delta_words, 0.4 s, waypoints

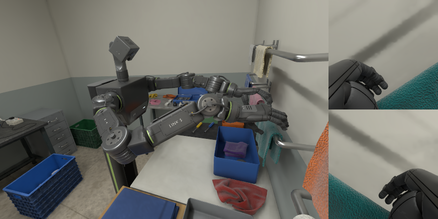R 298 251 403, 63 78 -3, 73 -61 -31, 44, tips 13 11 104, 18 67 105, 3 68 105, -11 68 102, -23 70 92. L 357 251 549, 47 78 -41, -74 60 30, 44, tips 13 -11 105, 18 -68 105, 3 -68 105, -11 -68 102, -23 -70 92. Base. Camera 1447, -4 38 93, 100 9 0

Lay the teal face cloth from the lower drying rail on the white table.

R right 6 down 8 near 2 tipaway 0 open 1t500500500i500500500m500500500r500500500 L right 6 down 6 near 2 tipaway 0 open 1t500500500i500500500m500500500r500500500l500500500 B500500500
